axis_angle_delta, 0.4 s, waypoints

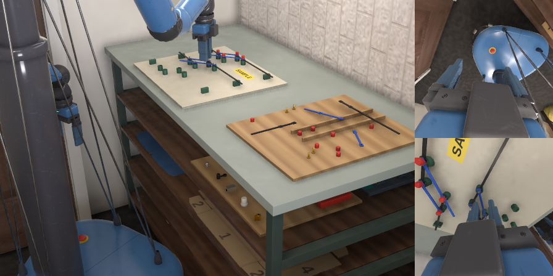R 579 -50 841, 0 0 -100, -97 -24 0, 22. L 151 216 628, 0 0 -100, 0 -100 0, 94. Base. Camera -894 -1244 1508, 69 56 -46, 62 -79 -4

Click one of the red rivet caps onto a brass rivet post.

right position: -5.0 -13.0 0.5; rotation: 0.00 -0.01 -1.00 9.5
left position: 0.0 0.0 0.0
base: 0.0 0.0 0.0
